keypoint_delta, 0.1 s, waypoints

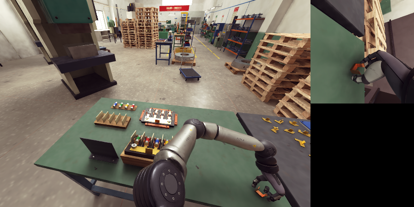R 464 582 118, -29 94 -18, 55 0 -84, 26, tips 13 13 104, 12 66 106, 6 37 62, -9 34 55. Base. Head -80 38. Camera 1457, 0 62 79, 100 0 0

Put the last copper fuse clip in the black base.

R500499500503501496497501505t500505500i500494500m500500500r500500500 B500500500 E501500
